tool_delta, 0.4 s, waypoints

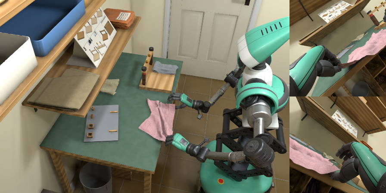R 181 1250 1298, -84 50 20, -49 -86 13, 50, tips 15 15 124, 21 79 125, 4 80 125, -13 80 121, -28 82 109. L 145 1234 979, -56 71 42, 57 70 -43, 0, tips 12 -44 124, 20 -51 126, 3 -49 125, -12 -47 122, -27 -49 109. Base. Camera 1286, 0 67 74, 100 0 0

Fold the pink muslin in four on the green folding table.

R500500500500500500491t500505500i500496500m500495500r500495500l500496500 L500500500t505481492i499514494m501505497r500500500l500500500 B500500500
